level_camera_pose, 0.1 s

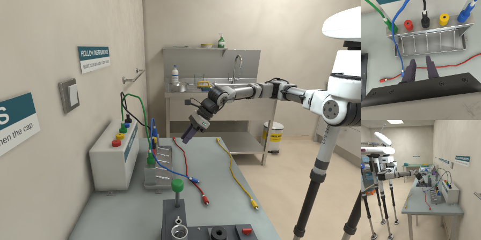R 23 361 749, -58 81 -11, -18 0 98, 26. Base. Camera 1325, 0 35 94, 100 -1 0
R506590437442581489482500598026 B500500500

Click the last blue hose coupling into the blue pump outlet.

R510594425454588495490501600026
